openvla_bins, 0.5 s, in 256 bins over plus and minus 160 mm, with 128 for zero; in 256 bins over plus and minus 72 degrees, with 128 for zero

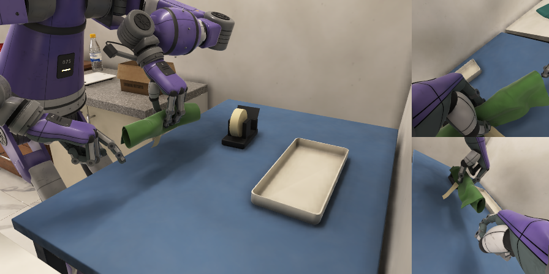R -229 67 620, 17 88 44, 96 -25 13, 0, tips 33 78 94, 29 109 121, 5 40 64, -10 38 59. L -93 -40 748, -4 90 44, -82 -28 50, 12, tips 15 -25 124, 25 -52 126, 6 -53 125, -10 -43 56. Base. Camera 396, 0 -91 -42

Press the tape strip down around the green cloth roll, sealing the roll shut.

128 128 128 128 128 128 0 128 128 128 128 128 128 128 128 128 128 128 128 170 143 107 113 137 109 0 128 128 128 128 128 128 128 128 128 128 128 128 128 128 128
